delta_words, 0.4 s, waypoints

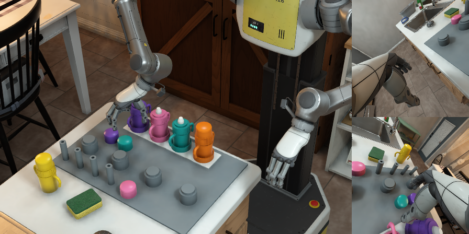R -193 1248 1511, 0 100 0, -98 0 -19, 84, tips 10 1 134, 26 101 136, 7 102 135, -11 43 71. L 277 1235 1252, 0 100 0, 63 0 78, 84, tips 10 -1 134, 25 -101 135, 7 -101 135, -11 -101 132. Base. Camera 1366, -2 63 78, 100 3 0

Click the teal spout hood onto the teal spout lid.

R left 23 down 49 away 5 tipnear 1 ccw 10 close 1t500500500i500501500m500499500r500500500 L right 1 down 1 near 1 close 1t500500500i500500500m500500500r500500500 B500500500
